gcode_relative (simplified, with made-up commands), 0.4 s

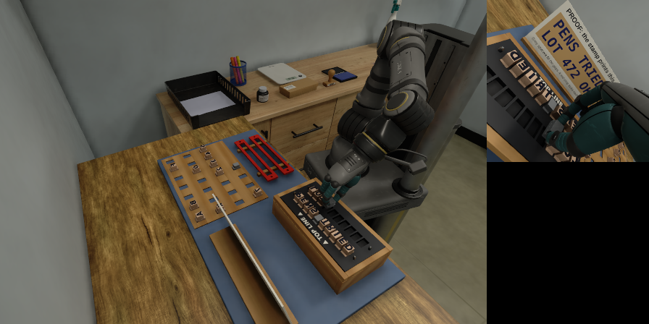R 326 283 113, 10 -12 -99, 98 19 8, 0, tips 18 27 105, 18 52 104, 4 28 69. Base. Camera 601 609 550, -19 -73 -65, -96 27 -1

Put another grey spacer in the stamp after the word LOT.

G91 G1 X-0.1 Y-0.9 Z-1.7 A-0.4 B1.7 C0.5 S0.1
